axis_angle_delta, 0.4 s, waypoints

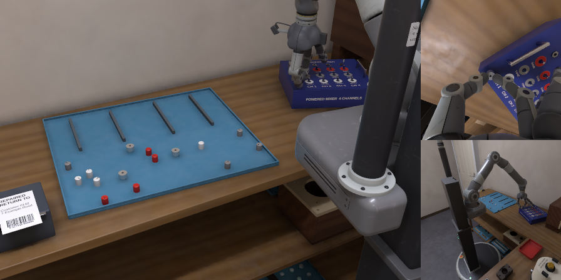R 614 -103 903, 4 -4 -100, 65 -76 5, 7, tips 0 -17 176, 30 125 157, 0 13 177, -30 124 158. Base. Camera -567 600 1549, 79 -28 -55, -33 -94 0

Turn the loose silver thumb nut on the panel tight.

position: 0.0 0.2 -0.5; rotation: 0.00 0.00 -1.00 53.1; gripper: 0.8; thumb: 0.0 0.0 0.0; middle: 0.0 0.1 0.1; ring: 0.0 0.1 -0.1
base: 0.0 0.0 0.0
